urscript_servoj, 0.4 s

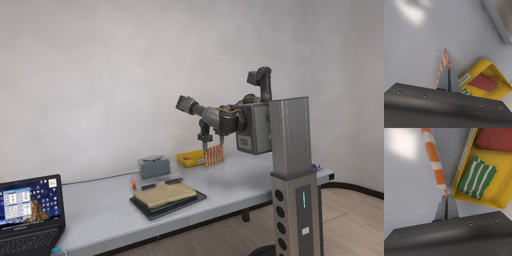R joints 106 -9 -127 52 -60 32 39, 668 -26 167, 11 6 -99, 88 47 13, 3. L joints 112 21 -119 102 -68 8 107, 551 192 168, 12 7 -99, 87 47 14, 3. Torso joints 705. Base. Camera -987 896 545, 92 -37 -12, -38 -92 -11
servoj([1.8448, -0.1495, -2.2240, 0.9068, -1.0388, 0.5535, 0.6794]) # right
rq_move(247) # right
servoj([1.9572, 0.3630, -2.0754, 1.7849, -1.1880, 0.1472, 1.8726]) # left
rq_move(249) # left
set_torso([0.705])
set_base([0.000, 0.000, 0.0000])

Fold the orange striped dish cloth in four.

servoj([1.8453, -0.1480, -2.2224, 0.9100, -1.0384, 0.5504, 0.6813]) # right
rq_move(242) # right
servoj([1.9574, 0.3632, -2.0753, 1.7859, -1.1879, 0.1462, 1.8737]) # left
rq_move(243) # left
set_base([0.000, 0.000, 0.0002])
